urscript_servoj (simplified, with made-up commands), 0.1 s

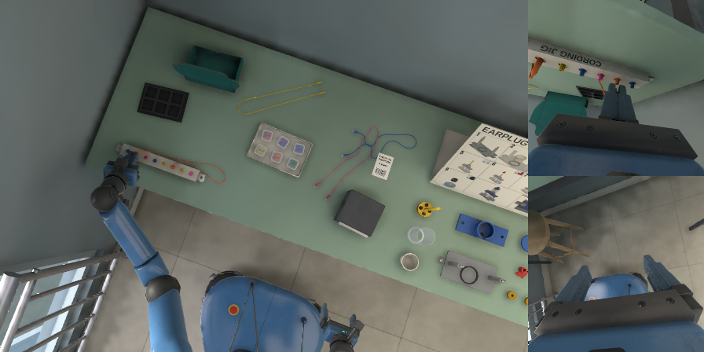R joints -8 -41 139 0 -69 -169, 298 -183 766, 48 7 -87, -2 -99 -10, 94. L joints 50 26 85 25 -79 -37, 547 626 856, 64 12 -76, -18 98 0, 5. Torso joints 587. Base. Camera 504 160 2245, 9 3 -99, 35 -94 0
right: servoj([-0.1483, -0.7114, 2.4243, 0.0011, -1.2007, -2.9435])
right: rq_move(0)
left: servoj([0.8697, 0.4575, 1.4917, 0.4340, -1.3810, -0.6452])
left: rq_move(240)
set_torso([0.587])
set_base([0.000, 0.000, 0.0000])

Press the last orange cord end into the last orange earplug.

left: servoj([0.8701, 0.4492, 1.4761, 0.4362, -1.3583, -0.6563])
left: rq_move(255)
